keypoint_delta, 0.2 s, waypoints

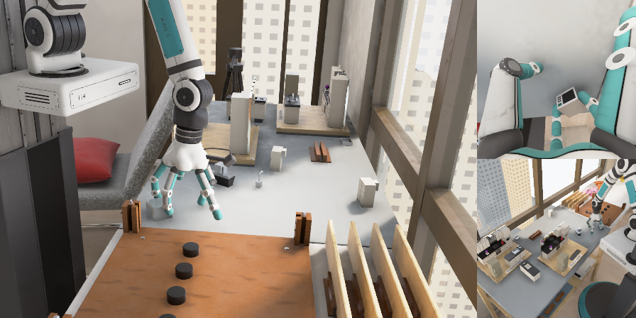R -112 506 987, -9 99 -5, -88 -11 -46, 83, tips 0 -48 147, 113 -37 129, 29 41 147, -30 41 147, -113 -37 129. Base. Camera 518, 1 37 93, 100 -4 0

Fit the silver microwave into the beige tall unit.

R500498500496499498504500502t500500500i500501500m497500500r504499499l501500501 B500500500
